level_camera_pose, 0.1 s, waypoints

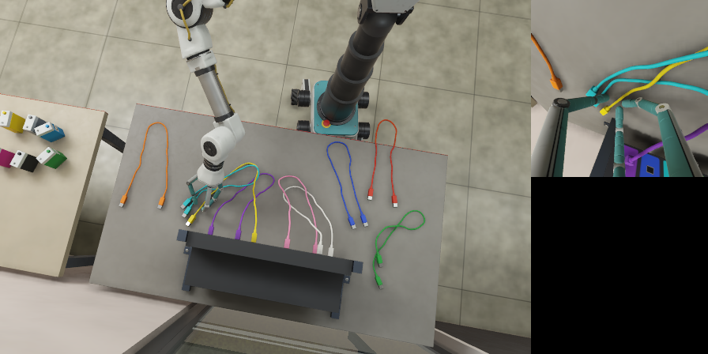R -217 1203 141, -26 81 -53, 89 0 -45, 20, tips 0 -29 199, 7 8 200, -8 4 199. Base. Camera 1218, 0 98 20, 100 0 0
R446801285474581447589500455020t500500500i500500500m500500500 B500500500

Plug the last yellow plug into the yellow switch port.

R446801285473581448589500454023i508490501
